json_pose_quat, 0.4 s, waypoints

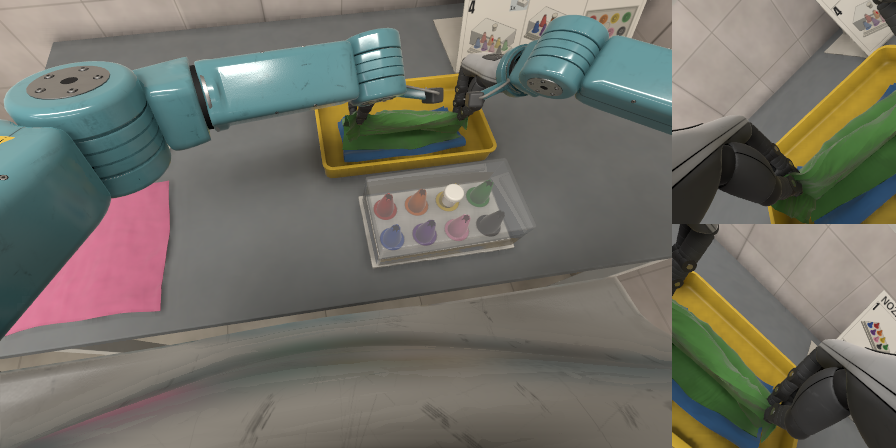R 516 -301 91, 4 0 -100, 100 -1 4, 0, tips 16 34 124, 22 46 124, 5 44 124. L 531 -113 92, 4 0 -100, -100 1 -4, 0, tips 16 -38 125, 21 -50 126, 5 -48 125. Base. Head -9 66. Camera 118 -9 546, 40 -6 -91, -15 -99 0
{"right": {"position": [0.516, -0.301, 0.091], "rotation": [0.014, 0.709, 0.705, 0.017], "gripper": 0.000, "thumb": [0.016, 0.034, 0.124], "index": [0.022, 0.046, 0.124], "middle": [0.005, 0.044, 0.124]}, "left": {"position": [0.531, -0.113, 0.092], "rotation": [0.016, -0.703, 0.711, -0.014], "gripper": 0.000, "thumb": [0.016, -0.038, 0.125], "index": [0.021, -0.050, 0.126], "middle": [0.005, -0.048, 0.125]}, "base": [0.000, 0.000, 0.000], "head": [-0.150, 1.149]}

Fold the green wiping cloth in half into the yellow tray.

{"right": {"position": [0.504, -0.302, 0.085], "rotation": [0.012, 0.709, 0.705, 0.009], "thumb": [0.019, 0.064, 0.110], "index": [0.018, 0.026, 0.114], "middle": [0.005, 0.037, 0.119]}, "left": {"position": [0.516, -0.114, 0.085], "rotation": [0.014, -0.703, 0.711, -0.010], "thumb": [0.019, -0.073, 0.108], "index": [0.018, -0.027, 0.114], "middle": [0.005, -0.037, 0.119]}, "head": [-0.151, 1.149]}
